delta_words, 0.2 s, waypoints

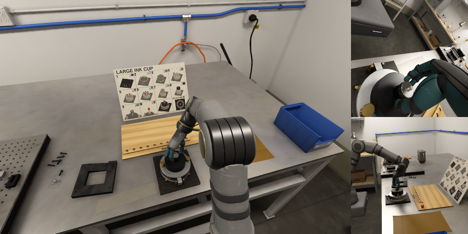R 2 551 408, 0 100 1, -76 1 -65, 36, tips 12 15 104, 20 63 105, 5 64 105. Base. Camera 660, 0 65 76, 100 0 0

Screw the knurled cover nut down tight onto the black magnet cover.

R left 2 away 1 tipnear 1 ccw 25 open 1t500500500i500500500m500500500 B501500500
